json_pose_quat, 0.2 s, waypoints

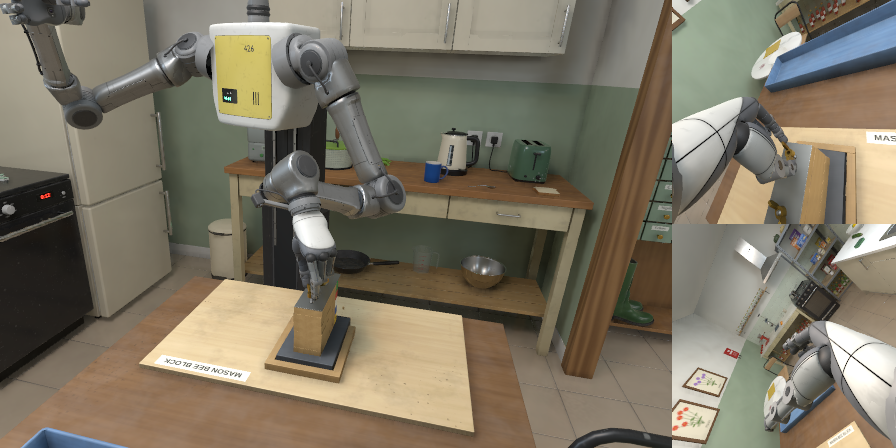R 556 -82 1474, 5 100 -3, 98 -6 -18, 104, tips 9 -10 133, 25 112 135, 7 113 135, -11 113 131. L 419 477 961, -5 0 -100, -49 -87 2, 18, tips 15 -27 134, 17 -74 135, 7 -49 68, -11 -46 60. Camera 1005 912 1370, -78 -51 -35, -56 83 4
{"right": {"position": [0.556, -0.082, 1.474], "rotation": [0.524, -0.563, -0.444, -0.459], "gripper": 0.104, "thumb": [0.009, -0.010, 0.133], "index": [0.025, 0.112, 0.135], "middle": [0.007, 0.113, 0.135], "ring": [-0.011, 0.113, 0.131]}, "left": {"position": [0.419, 0.477, 0.961], "rotation": [0.006, 0.967, -0.256, -0.022], "gripper": 0.018, "thumb": [0.015, -0.027, 0.134], "index": [0.017, -0.074, 0.135], "middle": [0.007, -0.049, 0.068], "ring": [-0.011, -0.046, 0.060]}}

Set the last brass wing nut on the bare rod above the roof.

{"right": {"rotation": [0.524, -0.563, -0.445, -0.459]}, "left": {"position": [0.418, 0.476, 0.957], "rotation": [0.003, 0.967, -0.256, -0.019], "gripper": 0.003, "thumb": [0.014, -0.041, 0.130], "index": [0.018, -0.060, 0.131], "middle": [0.007, -0.048, 0.068], "ring": [-0.012, -0.046, 0.060]}}
